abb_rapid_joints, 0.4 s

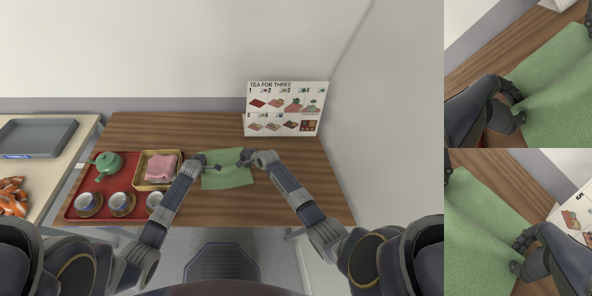R joints 36 24 -63 67 21 -42 7, 541 -118 15, -1 6 -100, 96 27 1, 17, tips 15 33 123, 23 65 125, 6 65 124, -10 41 59, -21 40 53. L joints 4 9 -25 74 -11 -47 30, 509 92 15, 2 -6 -100, -100 -4 -2, 15, tips 16 -35 122, 23 -65 124, 6 -65 124, -10 -41 58, -21 -40 53. Torso joints 715. Base. Head 0 54. Camera 104 -1 766, 58 0 -81, 0 -100 0
T_ROB_R: MoveAbsJ [35.8,23.9,-63.3,67.4,20.6,-42.0,7.5], vmax, fine, tool0;
T_ROB_R: g_MoveTo 17.0;
T_ROB_R: Set_thumb [15.4,33.0,123.0];
T_ROB_R: Set_index [23.4,64.7,124.6];
T_ROB_R: Set_middle [6.3,65.2,123.6];
T_ROB_R: Set_ring [-9.6,40.5,58.5];
T_ROB_R: Set_little [-21.3,40.1,53.2];
T_ROB_L: MoveAbsJ [4.4,9.2,-25.3,74.5,-10.7,-46.9,29.9], vmax, fine, tool0;
T_ROB_L: g_MoveTo 15.0;
T_ROB_L: Set_thumb [15.7,-34.8,122.2];
T_ROB_L: Set_index [22.9,-64.9,124.3];
T_ROB_L: Set_middle [5.9,-64.6,123.5];
T_ROB_L: Set_ring [-9.6,-40.6,58.4];
T_ROB_L: Set_little [-21.2,-40.3,52.7];
Set_torso [715.2];
Set_base [0.0,0.0,0.0];
Set_head [-0.1,54.5];

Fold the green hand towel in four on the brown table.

T_ROB_R: MoveAbsJ [35.5,24.0,-63.3,66.8,20.8,-41.9,7.5], vmax, fine, tool0;
T_ROB_R: g_MoveTo 27.4;
T_ROB_R: Set_thumb [15.5,24.7,124.3];
T_ROB_R: Set_index [23.5,69.2,124.9];
T_ROB_R: Set_middle [6.3,69.7,124.8];
T_ROB_R: Set_ring [-9.6,38.9,62.4];
T_ROB_R: Set_little [-21.5,40.2,56.0];
T_ROB_L: MoveAbsJ [4.3,9.3,-25.4,73.6,-10.5,-46.8,30.0], vmax, fine, tool0;
T_ROB_L: g_MoveTo 27.7;
T_ROB_L: Set_thumb [15.5,-24.7,124.3];
T_ROB_L: Set_index [23.4,-69.6,125.7];
T_ROB_L: Set_middle [6.0,-69.5,125.6];
T_ROB_L: Set_ring [-10.0,-40.5,64.4];
T_ROB_L: Set_little [-21.5,-40.6,56.6];
Set_base [-0.1,0.0,0.0];
